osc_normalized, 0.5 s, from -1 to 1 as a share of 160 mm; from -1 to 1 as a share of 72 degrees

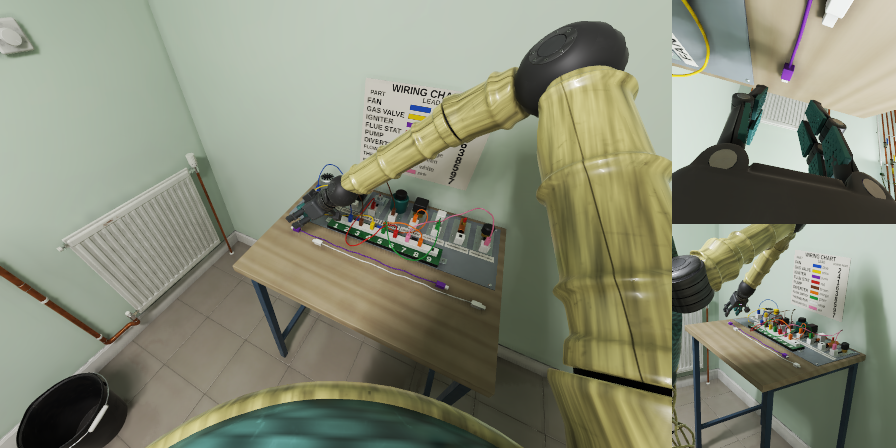R 789 149 87, 31 64 -70, -89 45 0, 52. Base. Camera 133 2 684, 72 2 -69, 3 -100 0

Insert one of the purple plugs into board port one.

[-0.004, 0.007, -0.079, 0.023, -0.007, 0.000, 0.07, 0.000, 0.000, 0.000]
